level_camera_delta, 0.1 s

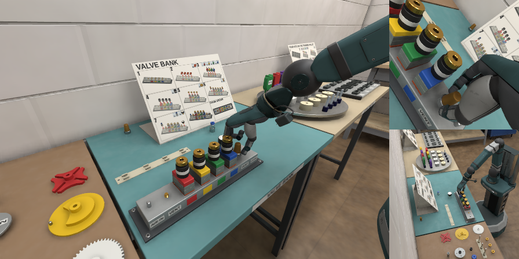R 117 297 433, 0 100 0, -85 0 53, 12, tips 15 28 125, 17 66 125, 7 45 69. Base. Camera 360, -1 47 88, 100 2 0

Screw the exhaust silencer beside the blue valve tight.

R500500500500500500494t486505500i512495500m500500499 B500500500
